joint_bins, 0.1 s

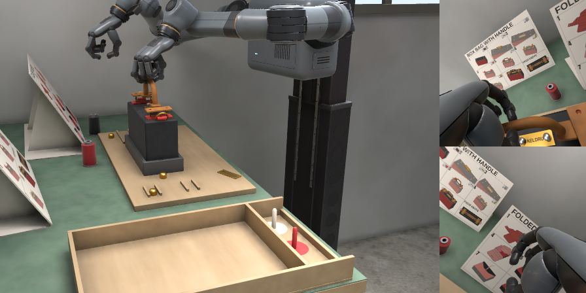R joints 38 67 -23 120 50 -92 59, 586 -287 286, 0 0 -100, 97 -25 0, 9, tips 17 29 107, 25 64 109, 6 44 75, -13 40 67. L joints 85 40 -75 112 55 -89 97, 556 -46 243, -2 -2 -100, -99 -11 2, 2, tips 17 -32 107, 25 -56 109, 6 -45 63, -14 -43 56. Torso joints 696. Base. Camera 1210 1171 519, -57 -76 -32, -80 59 1

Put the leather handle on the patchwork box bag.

128 128 128 128 128 128 128 23 128 128 128 128 128 128 128 128 128 128 128 128 127 128 127 128 127 128 128 0 128 128 128 128 128 128 128 128 128 128 128 128 128 128 128 128
